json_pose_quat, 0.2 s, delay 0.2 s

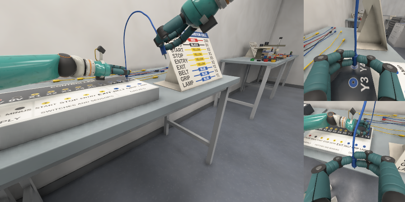R 572 -23 988, 43 67 -60, 84 -54 0, 5, tips 0 -13 130, 12 7 130, -12 11 131. L 773 113 883, 66 -72 -20, -74 -67 1, 5, tips 0 13 130, 12 -7 130, -12 -11 132. Base. Head 0 23. Camera 193 0 986, 92 0 -39, 0 -100 0
{"right": {"position": [0.572, -0.023, 0.988], "rotation": [0.215, -0.786, -0.428, -0.391], "gripper": 0.005, "thumb": [0.000, -0.013, 0.130], "index": [0.012, 0.007, 0.130], "middle": [-0.012, 0.011, 0.131]}, "left": {"position": [0.773, 0.113, 0.883], "rotation": [0.258, 0.710, -0.310, 0.578], "gripper": 0.005, "thumb": [0.000, 0.013, 0.130], "index": [0.012, -0.007, 0.130], "middle": [-0.012, -0.011, 0.132]}, "base": [0.000, 0.000, 0.000], "head": [0.001, 0.401]}

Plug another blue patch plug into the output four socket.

{"right": {"position": [0.573, -0.023, 0.987], "gripper": 0.000, "thumb": [0.000, 0.005, 0.116], "index": [0.012, -0.006, 0.121], "middle": [-0.012, -0.007, 0.121]}, "left": {"position": [0.773, 0.114, 0.869], "rotation": [0.258, 0.711, -0.310, 0.576], "gripper": 0.000, "thumb": [0.000, -0.007, 0.116], "index": [0.012, 0.007, 0.120], "middle": [-0.012, 0.008, 0.120]}}
